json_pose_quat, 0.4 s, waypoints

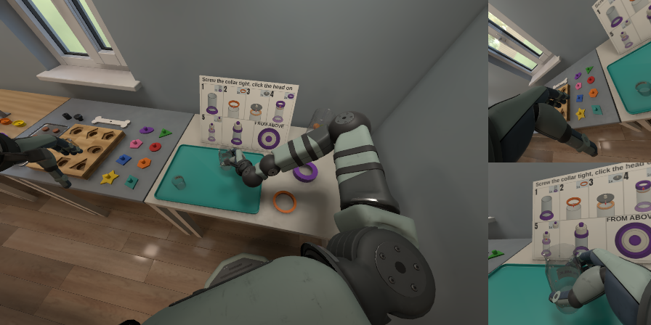R 544 -96 62, 55 62 -57, 75 -66 0, 49, tips 13 8 104, 18 69 105, 4 70 105, -10 68 102. L 462 279 299, 0 -1 -100, -100 0 0, 81, tips 13 10 103, 18 -89 104, 3 -89 105, -11 -90 102. Base. Head -20 54. Camera 122 -25 612, 55 -20 -81, -34 -94 0
{"right": {"position": [0.544, -0.096, 0.062], "rotation": [0.191, -0.807, -0.364, -0.424], "gripper": 0.049, "thumb": [0.013, 0.008, 0.104], "index": [0.018, 0.069, 0.105], "middle": [0.004, 0.070, 0.105], "ring": [-0.010, 0.068, 0.102]}, "left": {"position": [0.462, 0.279, 0.299], "rotation": [0.001, 0.707, -0.707, 0.003], "gripper": 0.081, "thumb": [0.013, 0.010, 0.103], "index": [0.018, -0.089, 0.104], "middle": [0.003, -0.089, 0.105], "ring": [-0.011, -0.090, 0.102]}, "base": [0.000, 0.000, 0.000], "head": [-0.350, 0.943]}

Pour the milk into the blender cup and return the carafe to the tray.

{"right": {"rotation": [0.192, -0.807, -0.364, -0.424], "gripper": 0.034, "thumb": [0.014, 0.033, 0.100], "index": [0.017, 0.056, 0.103], "middle": [0.003, 0.062, 0.104], "ring": [-0.010, 0.065, 0.102]}, "left": {"position": [0.462, 0.280, 0.299]}}
